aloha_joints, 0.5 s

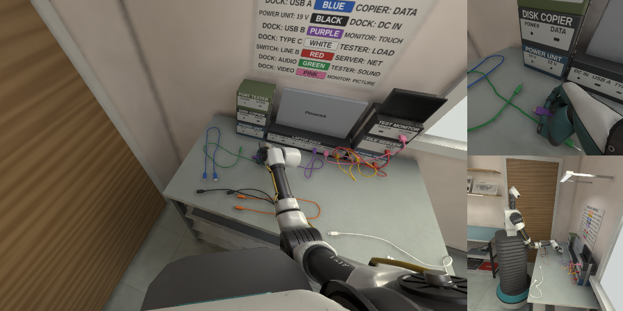R joints 21 2 74 17 -51 21, 592 -180 800, 14 48 -87, 96 -29 -1, 4, tips 18 32 107, 19 59 109, 7 43 68, -9 40 61, -21 40 55. Torso joints 396. Base. Head -6 51. Camera 73 -11 1492, 62 -7 -78, -11 -99 0
[0.362, 0.029, 1.297, 0.305, -0.887, 0.375, 0.04, 0.018, 0.032, 0.107, 0.019, 0.059, 0.109, 0.007, 0.043, 0.068, -0.009, 0.040, 0.061, -0.021, 0.040, 0.055, 0.396, 0.000, 0.000, 0.000, -0.110, 0.886]

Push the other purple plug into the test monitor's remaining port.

[0.361, 0.029, 1.332, 0.297, -0.919, 0.387, 0.00, 0.021, 0.054, 0.094, 0.023, 0.038, 0.094, 0.007, 0.044, 0.063, -0.010, 0.041, 0.057, -0.021, 0.042, 0.051, 0.396, 0.000, 0.000, 0.000, -0.110, 0.886]
